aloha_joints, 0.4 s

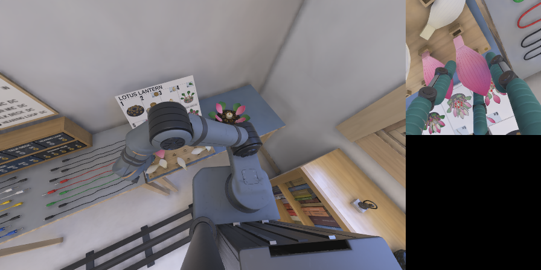R joints -1 -100 45 99 -62 49 96, 288 442 78, 49 17 -86, -48 87 -9, 53. Torso joints 691. Base. Head -4 61. Camera 5 165 759, 48 -3 -88, -7 -100 0
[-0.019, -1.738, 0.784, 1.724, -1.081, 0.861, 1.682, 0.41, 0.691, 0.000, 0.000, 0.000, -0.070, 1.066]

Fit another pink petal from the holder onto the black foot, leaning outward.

[0.188, -1.823, 0.602, 1.838, -0.848, 0.765, 1.877, 0.32, 0.691, 0.000, 0.000, 0.000, -0.073, 1.065]
